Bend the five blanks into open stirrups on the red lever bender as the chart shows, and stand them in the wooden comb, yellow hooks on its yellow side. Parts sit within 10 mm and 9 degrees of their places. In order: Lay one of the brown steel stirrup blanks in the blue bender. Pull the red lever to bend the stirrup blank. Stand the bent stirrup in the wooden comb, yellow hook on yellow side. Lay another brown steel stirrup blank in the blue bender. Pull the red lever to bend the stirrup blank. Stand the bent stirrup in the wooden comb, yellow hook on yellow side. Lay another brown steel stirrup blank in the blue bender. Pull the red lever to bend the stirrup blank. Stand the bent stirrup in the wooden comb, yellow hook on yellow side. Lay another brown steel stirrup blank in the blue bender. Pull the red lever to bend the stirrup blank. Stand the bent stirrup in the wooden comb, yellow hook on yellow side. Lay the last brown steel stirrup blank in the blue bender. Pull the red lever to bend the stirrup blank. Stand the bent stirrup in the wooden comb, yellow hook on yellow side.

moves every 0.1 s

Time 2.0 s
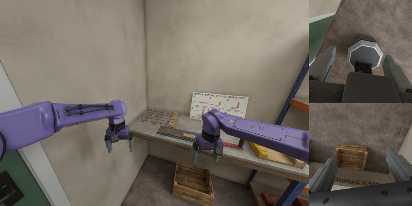C521 R563609341500600500400500498094e612550272 L461602349500600500600500502094e437526271 E499521

hold
R500498500 L500498500
R500493500e500493500 L500493500e500493500
R500486500e500486500 L500486500e500486500
R500477500e500478500 L500477500e500478500
R500470499e499473499 L500470499e500473499
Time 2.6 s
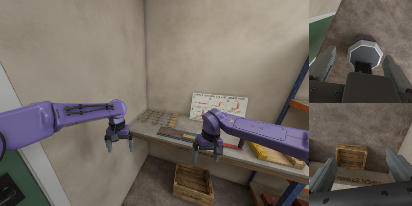C521 R563609341500600500400500498094e612549272 L461601349500600500600500502094e437525271 E499521

R500466499e499470499 L500466499e500471499
R500468500e499470499 L500467500e500471499
R500470500e500471500 L500470500e500472500
R500472500e500472500 L500472500e500472500
R500472500e500472500 L500472500e500472500
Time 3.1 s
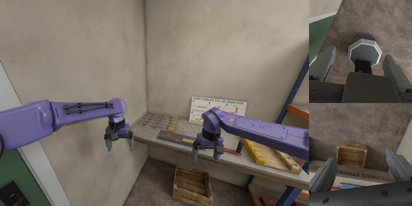C521 R563608341500600500400500498094e612549272 L461600349500600500600500502094e437526271 E499521

R500472500e500472500 L500472500e500472500
R500472500e500472500 L500472500e500472500
R500472500e500472500 L500473500e500472500
R500472500e500472500 L499473500e500472500
R500472500e500472500 L499473500e500472500
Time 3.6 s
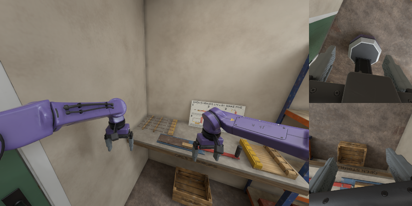C521 R563608341500600500400500498094e612549272 L461600349500600500600500502094e437526271 E499521

R500473500e500472500 L500472500e500472500
R499475499e500473500 L500474500e500472500
R499479499e501475501 L500479499e500473501
R500486500 L500487499e500481501
R500493500
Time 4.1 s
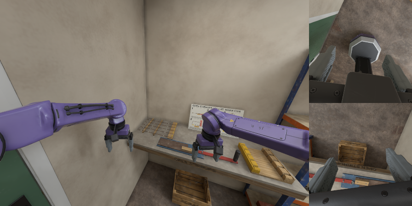C521 R563609340500600500400500498094e612549272 L461601349500600500600500502094e437525271 E499521

hold
hold
hold
hold
B501500499
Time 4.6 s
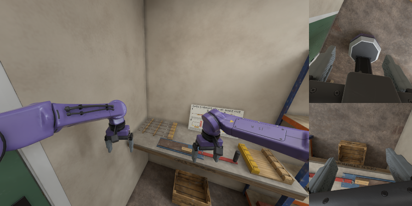C521 R563610340500600500400500498094e612550272 L461602348500600500600500502094e437526271 E499521

L500499500 B506500492
B515500480
R501501502 B525499466
R503502504 L502502505 B533499454
L503502505 B541498445
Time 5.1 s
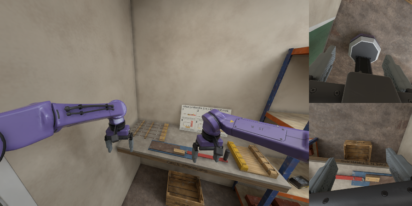C521 R563609341500600500400500498094e611550273 L461602349500600500600500502094e436526268 E499521

L503501503 B547497437
R502500500 B553497429
B556496425
B558496422
L502500501 B559496421
